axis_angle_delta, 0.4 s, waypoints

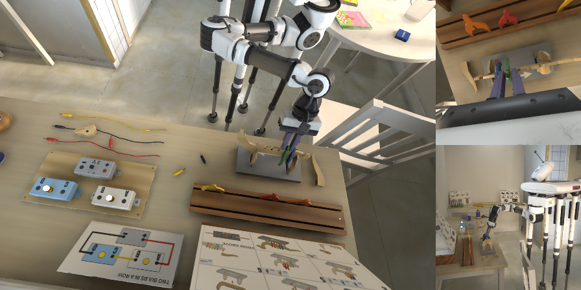R 597 -242 872, 30 -17 -94, -51 -86 0, 15. Base. Camera 774 -615 1432, -41 25 -88, 38 92 8

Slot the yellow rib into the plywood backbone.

position: 0.2 -1.2 4.8; rotation: -0.08 -0.02 -1.00 3.7
base: 0.0 0.0 0.0
